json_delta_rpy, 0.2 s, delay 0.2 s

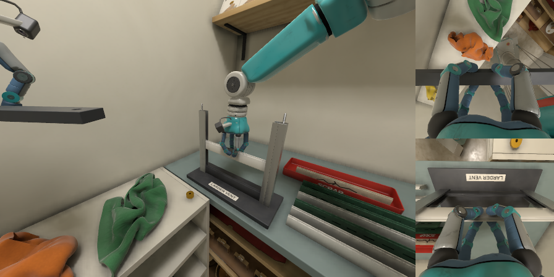R 563 -189 152, 0 2 -100, 99 -14 0, 12, tips 0 -12 122, 13 0 122, 0 13 122, -12 0 122. L 383 217 338, 1 -1 -100, 44 -90 1, 37, tips 0 25 122, 25 0 122, 0 -25 122, -24 0 122. Base. Head -12 21. Camera 168 -19 364, 91 -19 -36, -20 -98 0

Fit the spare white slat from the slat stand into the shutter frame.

{"right": {"position": {"x": -0.5, "y": -0.3, "z": -21.7}, "grip": 0.00}, "left": {"grip": 0.17, "index": {"index_x": 1.0, "index_y": 0.0, "index_z": 0.0}}}
